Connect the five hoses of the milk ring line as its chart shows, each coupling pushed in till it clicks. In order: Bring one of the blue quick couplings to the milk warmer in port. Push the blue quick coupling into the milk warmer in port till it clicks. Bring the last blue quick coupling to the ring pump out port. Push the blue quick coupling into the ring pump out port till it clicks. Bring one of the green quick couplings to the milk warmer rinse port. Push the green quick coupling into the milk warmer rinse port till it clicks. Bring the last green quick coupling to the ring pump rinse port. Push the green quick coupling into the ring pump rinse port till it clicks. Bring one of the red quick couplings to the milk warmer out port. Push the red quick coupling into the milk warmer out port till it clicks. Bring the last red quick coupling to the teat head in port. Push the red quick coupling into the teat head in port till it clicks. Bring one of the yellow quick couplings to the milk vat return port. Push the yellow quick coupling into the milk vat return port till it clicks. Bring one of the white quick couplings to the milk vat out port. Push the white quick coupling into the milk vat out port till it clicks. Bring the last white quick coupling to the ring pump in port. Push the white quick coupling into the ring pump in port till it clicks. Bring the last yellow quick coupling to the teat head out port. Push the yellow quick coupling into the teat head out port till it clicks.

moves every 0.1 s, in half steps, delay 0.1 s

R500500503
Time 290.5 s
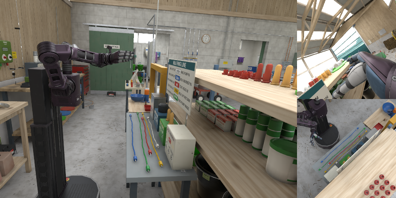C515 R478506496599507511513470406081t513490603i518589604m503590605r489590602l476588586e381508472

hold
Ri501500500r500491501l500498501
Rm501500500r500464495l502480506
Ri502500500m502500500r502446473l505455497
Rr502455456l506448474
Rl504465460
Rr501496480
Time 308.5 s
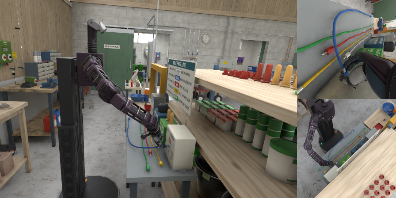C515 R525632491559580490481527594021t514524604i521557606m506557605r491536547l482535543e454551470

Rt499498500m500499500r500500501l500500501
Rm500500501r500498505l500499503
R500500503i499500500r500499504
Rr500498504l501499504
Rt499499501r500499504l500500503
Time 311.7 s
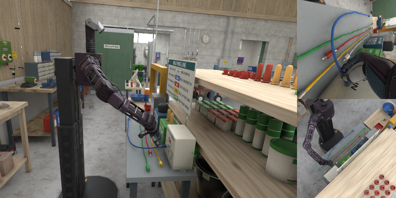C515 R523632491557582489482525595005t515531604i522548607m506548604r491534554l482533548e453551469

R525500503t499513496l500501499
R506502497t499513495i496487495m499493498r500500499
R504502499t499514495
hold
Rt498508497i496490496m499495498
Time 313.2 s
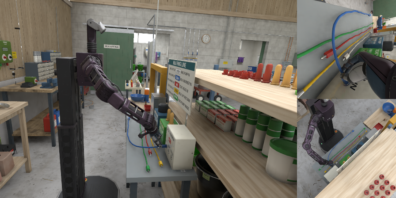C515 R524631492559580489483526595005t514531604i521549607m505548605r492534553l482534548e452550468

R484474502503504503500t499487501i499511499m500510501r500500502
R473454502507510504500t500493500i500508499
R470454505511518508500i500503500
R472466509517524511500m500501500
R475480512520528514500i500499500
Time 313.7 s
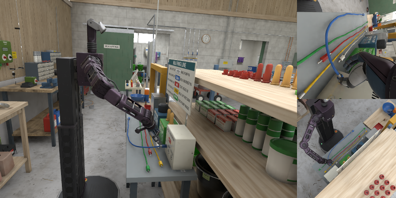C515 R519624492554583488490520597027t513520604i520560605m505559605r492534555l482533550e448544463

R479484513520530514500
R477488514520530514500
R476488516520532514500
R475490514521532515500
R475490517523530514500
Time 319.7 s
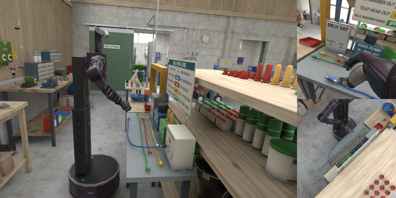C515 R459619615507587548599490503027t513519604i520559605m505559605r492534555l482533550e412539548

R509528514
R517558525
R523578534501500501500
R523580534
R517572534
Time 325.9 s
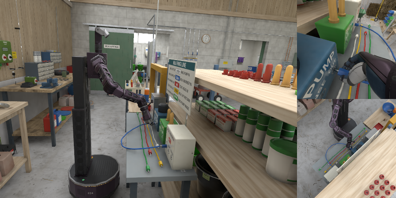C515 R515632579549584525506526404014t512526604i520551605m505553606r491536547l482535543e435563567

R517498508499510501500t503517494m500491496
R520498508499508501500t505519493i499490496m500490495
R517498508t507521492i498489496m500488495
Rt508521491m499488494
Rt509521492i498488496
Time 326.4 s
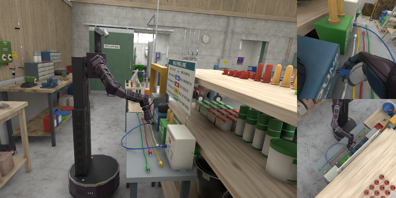C515 R517632579549585521498525403012t508528603i520551605m505553605r491536547l482535543e438564571

hold
hold
R503500506501502496500t510526488i497485494m500485493
R500500506503506491500t511528487i497484493
R503500506503508491500i497483493m500484492
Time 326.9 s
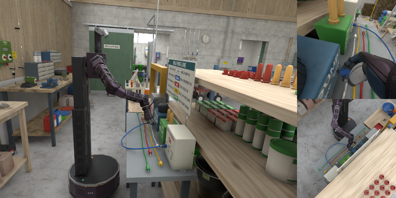C515 R517632579550584521498525403012t509528603i520551605m504553605r491536547l482535543e438564571

R509498506501506493500
R513498507
R518498507
hold
Rt512528487m501485493
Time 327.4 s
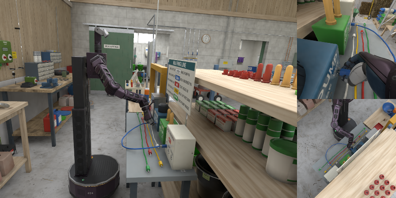C515 R518632579554582520495526404011t509528603i519551605m504552605r491536547l482535543e438565571

hold
hold
hold
R509496506t509522491i498487495m498488494
R503496503t503508498i499495499m499496498
R486498500500492500500t500499500i500501500m500501500
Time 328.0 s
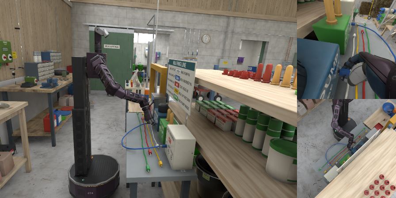C515 R518632579554582520495526404011t509528603i520551605m506553605r491536547l482535543e438566571

R467500496500484503500t500497500i500503500m501503500
R458502492499480504500t500495500i500504500m501504500
R459500493499482504500t501495500i500504499m500504499r500499503l501498502e476478468
R475498497t502496501i500503500l500499502
Rt503498501m500501500r500498506l500499504
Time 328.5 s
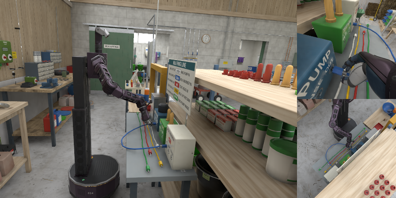C515 R512633578550583525506526404021t509523604i520556605m506557606r491536547l482535543e433562565

R500500503500498500500m500499500r500500504l500499502
Rl501498503
Rr500500502l501499503
R497500500t500506500i500494500m500495500r500499503l501500503
R496502499
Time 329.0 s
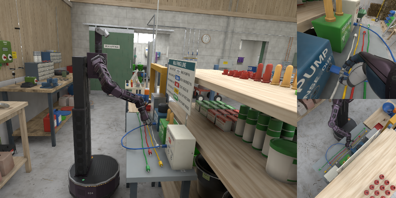C515 R511633578549583526508526404024t512521605i520558606m506557605r491535554l482532548e432562564

Ri500494500m500495500l500500501
Rt500505500i500494500m500495500
R499500501t500505500i500494500m500495500
Rt500505500i500494500m500495500
Ri500493500m500495500
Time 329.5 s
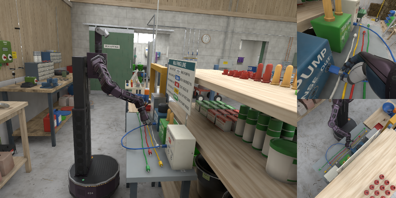C515 R510633577549583526507526404008t512529605i520549606m506550605r491534556l482533550e432562564

Rt500500499i500498499m500494500
Rm499494499
Rt500501499m499493499
Rm499493499
hold
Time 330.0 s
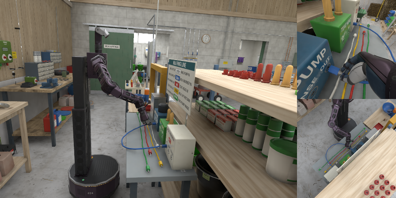C515 R510633577549583526507526404007t512526605i520546605m505545606r491534556l482533550e432562564

R501500504t502513496i499495498m500494496
R501500504t503529488i497488495m499488492r500500497l501500498
Rt504532485i497487494m498486490
Rt504529488i497489496m498486492
Rt503523491i498492497m499488494r500500498l501500498
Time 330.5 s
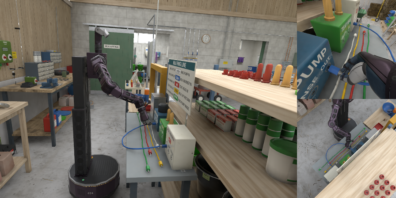C515 R510633578549583526508526404004t512527605i520543604m505544606r491534554l482533548e432562564

Rt502517494i499495498m499491495r500500498
R503498500t501512497i500497499m499493497l500501498
R506498500t501511497i500498499r500501499l500501500
R510496501r500501500
R513496504r500500501
R520498505l500500501
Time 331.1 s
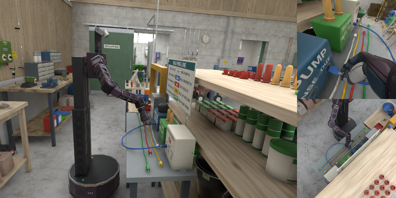C515 R511633577549583526508526404005t512527605i520544605m506544606r492534551l482534546e432562564

R527498507500500500500r500500501
R531496508t502513497
R535496510
R538498512t504515496i499496499m499492496
R541498515t505512497i500498500m499493497
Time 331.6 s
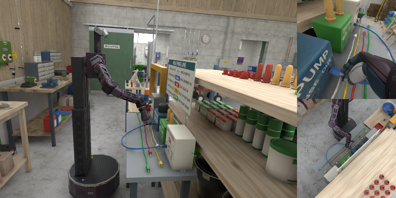C515 R512633577548584525507525404004t508527605i519543604m506544606r492534553l482533547e434563566

hold
hold
R524500513
R511500511
R510502510
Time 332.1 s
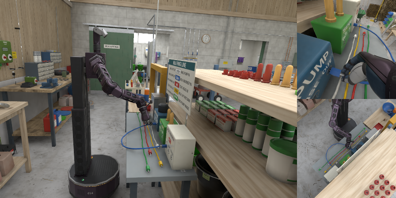C515 R512633577547584525506525403004t507527605i518542604m505544606r492534553l482534547e435563567

hold
hold
R514500511
R510498510
R507496507
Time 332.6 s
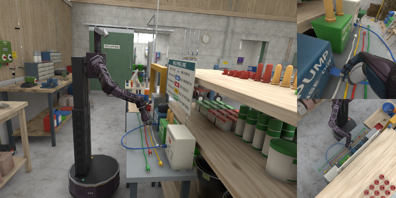C515 R512633577548584526507526404004t507527605i518542604m505544606r492534553l482534547e434562566

R510496507
R517496508
R523496511
R530496512
R534496514
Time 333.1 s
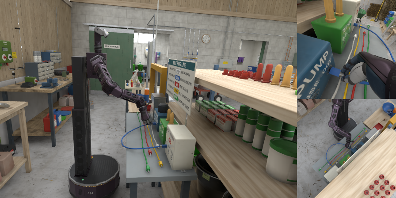C515 R512632577548584526507526404004t507527605i518542604m505544607r492534553l482534547e433562565

R538498515
R543498517
R544498518
R540500517
R537500517
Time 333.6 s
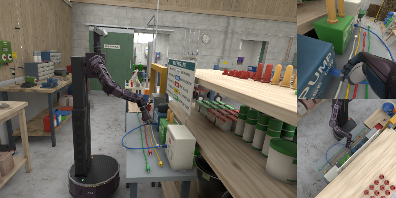C515 R514632577547585525506525403004t507526605i518541604m505544606r492534553l482534547e435563567

R523502511
R509504508e493492490
R507504507
hold
R510502510
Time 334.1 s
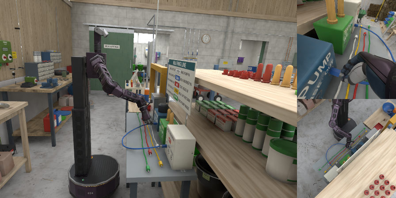C515 R513632577548584526507525404004t507526605i518541604m505544606r492534553l482534547e435562566

hold
hold
R506502506t506510497i501501500m500496497r500500501l500500501
R500500503t506503499i501508501m500504499
Rt505495500i502515501m500512499r500500502l500499502
R499496501t504492500i501516501m499514499
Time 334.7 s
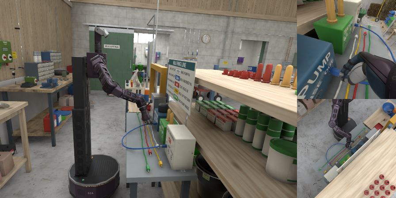C515 R513632577549583526507526404004t508527604i519543604m506545606r492534553l482533548e434561565

R487476499496496501500t502491500i501513500m499512499l500500501
R473456496492490503500t501495500i500506500m500506500r500499501
R469454497487480504500i500502500
R470466502483474506500l501500501
R476478504482470507500
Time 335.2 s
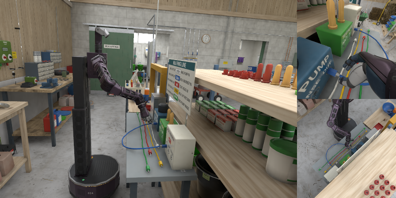C515 R509625577545585525514521403028t513519604i520560605m505559605r492534555l482533549e431557561

R477484506479470507500
R479488504479468507500
R477488506479468507500
R479490507479468507500
R480492509479466507500
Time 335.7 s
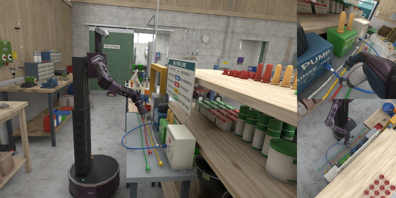C515 R503621577534592520538506408028t513519604i520560605m506559605r492533556l482533550e428552557

R483494509479466507500
R483496509479468507500
R485496510479468507500
R485498510479468507500
R486498511477468509500
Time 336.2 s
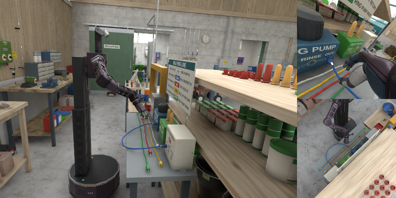C515 R499620578524597511562494422028t513519604i520560605m506559605r492533556l482533550e426549555

R485498513479468507500
R485498513479468507500
R485500513479468507500
R486500511477466509500
R486500511479468507500
